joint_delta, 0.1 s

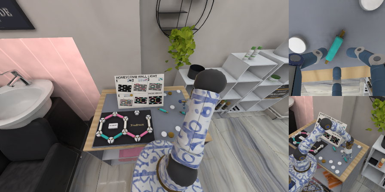R joints 24 38 -10 101 9 42 -2, 460 -252 61, 0 0 -100, 80 -60 0, 42, tips 0 -29 147, 25 15 147, -25 15 146. Torso joints 504. Base. Head -4 47. Camera 19 145 748, 68 -5 -73, -7 -100 0

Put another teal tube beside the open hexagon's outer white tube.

R505508503501506487499501i500500500m500500500 B500500500 E499500
